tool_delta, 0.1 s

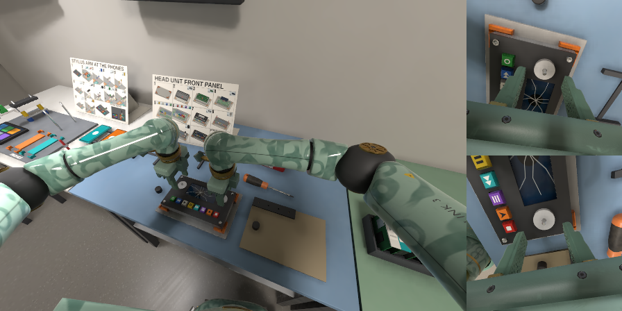R -28 485 287, 1 100 -2, 35 1 94, 52. L -188 485 347, 0 100 0, 34 0 94, 52. Base. Camera 568, 0 72 69, 100 0 0

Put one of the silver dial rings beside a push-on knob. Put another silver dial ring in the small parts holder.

R511503500499501500500 L500500500 B500500500
